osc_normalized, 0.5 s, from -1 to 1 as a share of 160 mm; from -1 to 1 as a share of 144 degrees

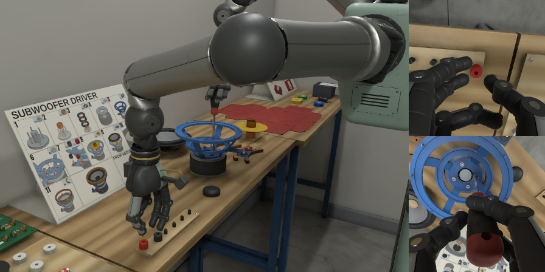R 501 18 1107, 8 9 -99, -67 74 1, 28, tips 0 -19 144, 23 -3 141, 0 26 146, -23 3 143. L 431 465 922, -1 0 -100, 1 100 0, 18, tips 0 18 145, 23 -15 147, 0 -17 146, -23 20 108. Base. Camera -15 1076 1380, 43 -84 -32, -88 -47 3

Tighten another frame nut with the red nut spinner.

[0.009, 0.010, 0.002, 0.002, -0.002, 0.419, 0.80, 0.000, 0.000, 0.000, 0.000, 0.000, 0.000, 0.000, 0.000, 0.000, 0.000, 0.000, 0.000, 0.000, 0.000, 0.000, 0.000, 0.000, 0.000, 0.72, 0.000, 0.000, 0.000, 0.000, 0.000, 0.000, 0.000, 0.000, 0.000, 0.000, 0.000, 0.000, 0.000, 0.000, 0.000]
